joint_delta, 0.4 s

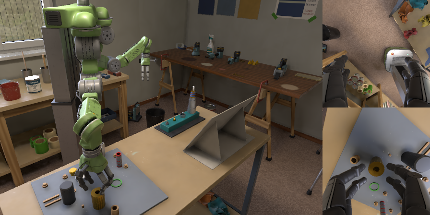R joints 79 10 75 12 140 118 -99, 182 -695 108, 0 0 -100, -95 33 0, 48, tips 19 -32 147, 18 32 146, -18 32 147, -18 -32 147. L joints 38 -40 93 65 105 165 157, 345 400 168, 0 0 -100, 0 -100 0, 126, tips 18 74 147, 18 -74 147, -18 -74 147, -18 74 147. Torso joints 741. Base. Camera 377 -1351 751, 5 90 -44, 100 -4 2

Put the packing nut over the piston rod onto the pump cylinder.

R498488464539507486511501t500500500i500500500m500500500r500500500 L500492521486507493507500 T496 B500500500
